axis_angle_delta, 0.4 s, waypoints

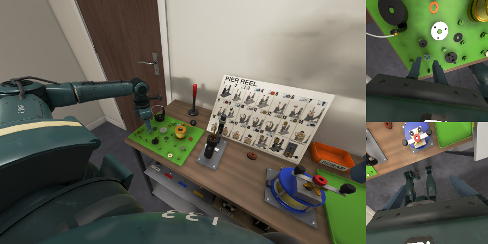R 317 -154 317, 0 0 -100, 0 -100 0, 110. L 373 481 55, 0 0 -100, -48 -88 0, 30. Base. Head 37 40. Camera 97 51 483, 61 46 -64, 60 -80 0

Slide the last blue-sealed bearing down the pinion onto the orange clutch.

right position: 0.0 0.0 0.0
left position: 0.0 0.0 -3.7; rotation: 0.05 0.09 -0.99 0.5
head: -0.1 0.0
